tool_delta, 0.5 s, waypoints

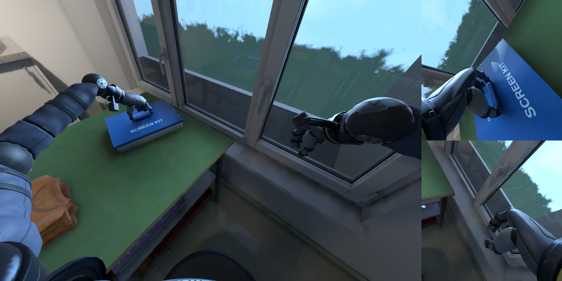R 266 348 296, 0 100 0, 14 0 99, 22, tips 15 28 124, 23 66 125, 6 66 126, -10 40 66, -22 39 59. L -322 436 570, -12 98 16, -82 -1 -58, 43, tips 14 -8 125, 14 -87 125, 6 -45 62, -10 -43 56, -22 -41 51. Base. Camera 500, 0 72 69, 100 0 0

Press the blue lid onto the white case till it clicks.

R500500499500500500501t500499501i501501501m500500500r500500500l500500500 L500501496500500500485t501483498i502517499m500500500r500501500l500500500 B500500500
